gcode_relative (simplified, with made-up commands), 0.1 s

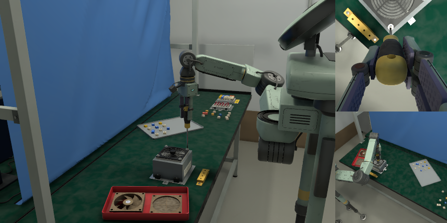R 600 -242 269, 0 0 -100, 73 -69 0, 30. Base. Camera 240 1002 712, 32 -89 -31, -94 -34 -2

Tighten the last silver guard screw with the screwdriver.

G91 G1 X-0.3 Y-0.2 Z-1.3 A0.0 B-0.1 C-5.9 S20.8
